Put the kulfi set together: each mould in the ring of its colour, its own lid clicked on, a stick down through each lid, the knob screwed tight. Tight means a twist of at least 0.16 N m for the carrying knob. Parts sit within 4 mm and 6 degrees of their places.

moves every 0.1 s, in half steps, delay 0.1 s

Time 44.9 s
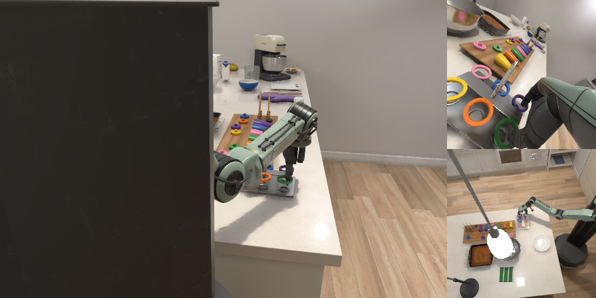C522 R558627518500600501517499598039t521518649i520598650m508553589r486548579e500587426

R494464500t501522496i502478496r500500496
R496468500t500493500i499504500m500500502r500500502
R498476500t499486502m500500503
R500486500
Rm500500502
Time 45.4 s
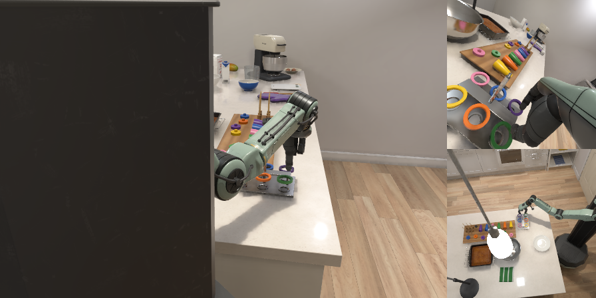C522 R558619518500600501517499599034t520520649i520593650m508552588r486548579e501586427

Rt500498500m500500501
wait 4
R500500500
hold
hold
hold
R500492500e500492500
R500480500e500480500
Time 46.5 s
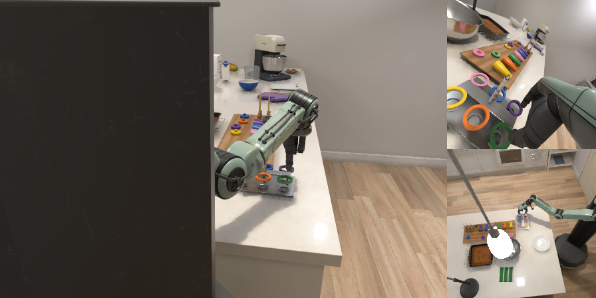C522 R558619518500600500517500599036t519518649i519594650m508552589r486548580e501585427

R500468500e500468500
R500456498e500460500
R498446498e500456502
R500450500e500456502
R500458500e500458502
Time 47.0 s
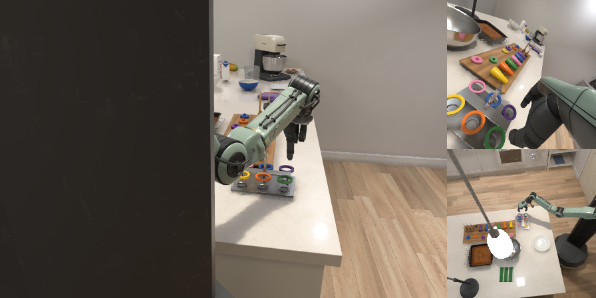C522 R558605518500600501517499599036t519518649i519594650m508552589r486548580e501574427

R500460500e500460500
R500462500e500462500
R500462500e500462500
R500464500e498462500
R498462500e498462500
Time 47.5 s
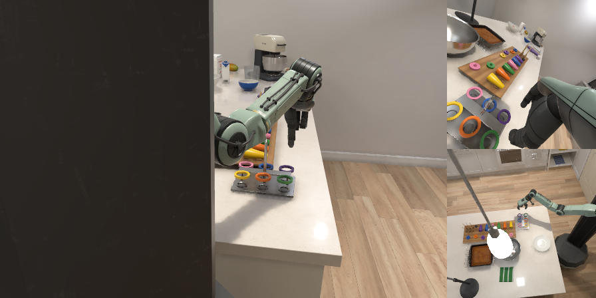C522 R558596518500600501517499599036t519518649i519594650m508552589r486548580e501563427

R498460500e500460500
R500458500e500460500
R500462500e500460500
R500460498e500460500
R500464500e498460500
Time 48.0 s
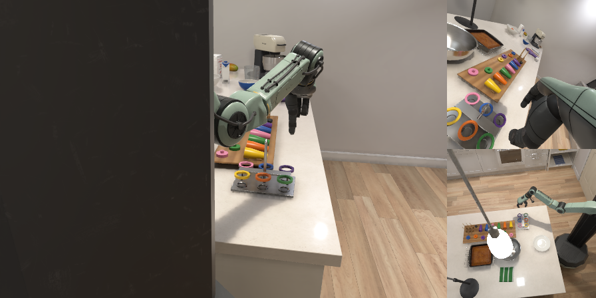C522 R558584518500600501517499599036t519518649i519594650m508552589r486548580e501552427

R500472500e498464498
R498486500e498480498
hold
hold
hold
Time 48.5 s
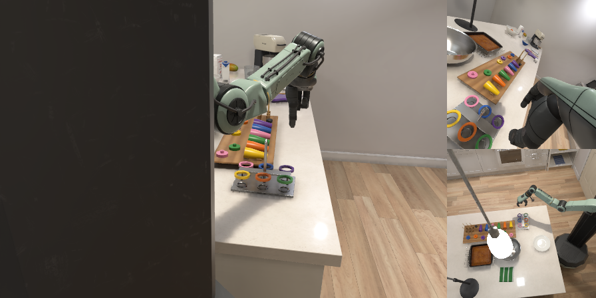C522 R558582518500600500517500599036t519518649i519594650m508552589r486548580e501548427

hold
hold
B499500501
B497500503
B494500507
B491500511
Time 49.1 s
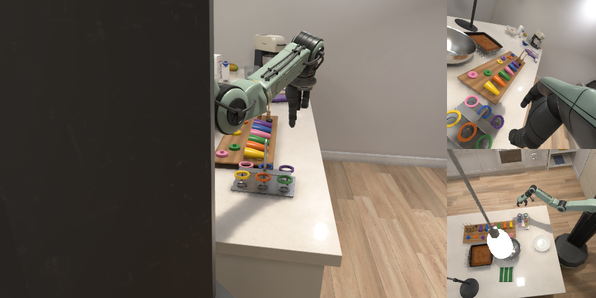C522 R557581518500600500516500599036t519518649i519594650m508552589r486548580e501548426

B488500514
B485500517
B482500520
B480500524
B477499527
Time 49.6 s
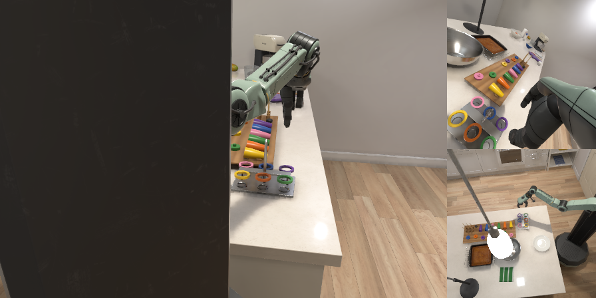C522 R552581518500600500510500599036t519518649i519594650m508552589r486548580e501548422

B474499530
B471499532
R500498498 B468499535
B465499539
R500500500 B463499542
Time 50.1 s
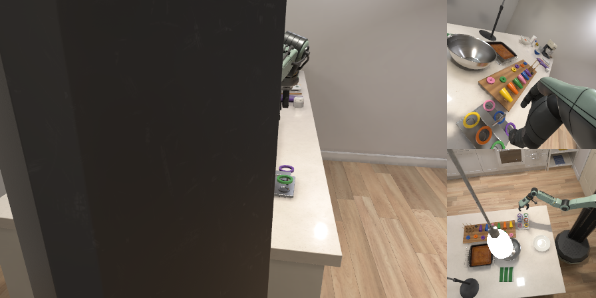C522 R540581517500600500498500600036t519518649i519594650m508552589r486548580e502548415

B461498545
B459498547
B457498548
B454498550
B452498554
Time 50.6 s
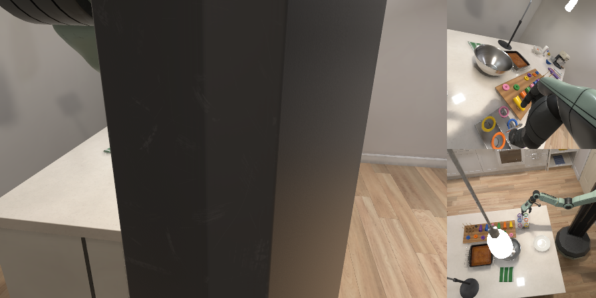C522 R524581513500600500480500598036t519518649i519594650m508552589r486548580e505548406

B451497556
B449497559
R498500500 B447497559
B445497561
B443496563
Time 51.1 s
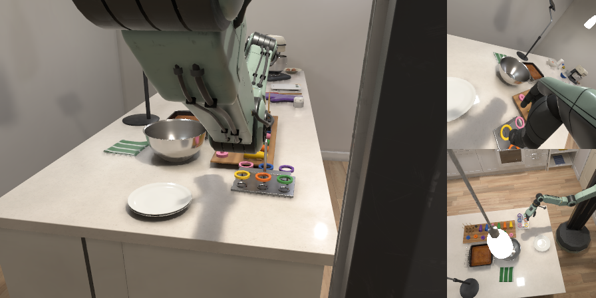C522 R506581504500600500459500591036t519518649i519594650m508552589r486548580e512548395

B442496565
R500500500 B442496564
B441496565
B439496568
R500500500 B438496569
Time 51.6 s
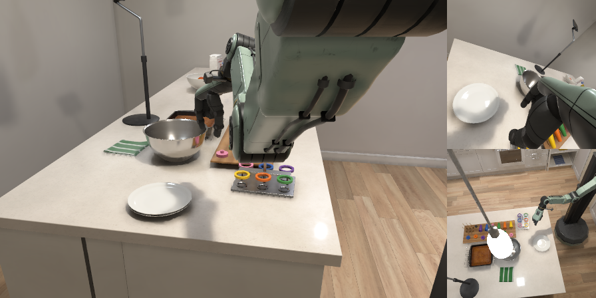C522 R489581489500600500437500578036t519518649i519594650m508552589r486548580e522548385

B438496569
B438495570
B437495571
B437495569
B437495569
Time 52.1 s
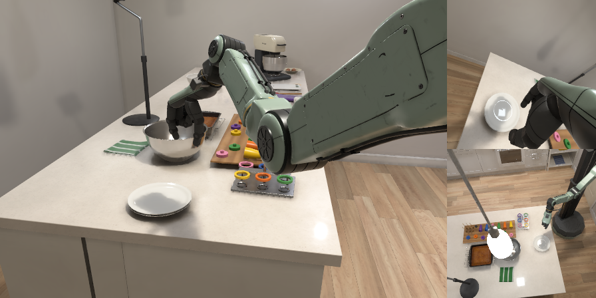C522 R474581466500600500417500555036t519518649i519594650m508552589r486548580e535548377

B437495570
B437495569
B438495569
B438495568
B439496567
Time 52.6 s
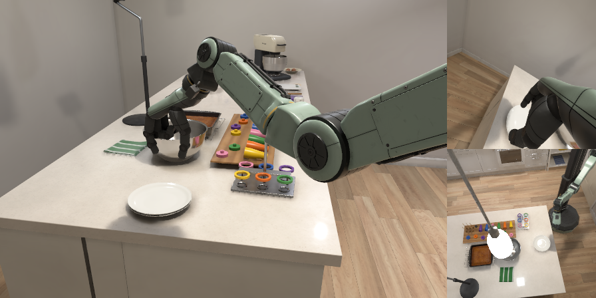C522 R467581442500600500405500530036t519518649i519594650m508552589r486548580e550548374

B440496565
B440496565
B441496564
B443496562
B444496561
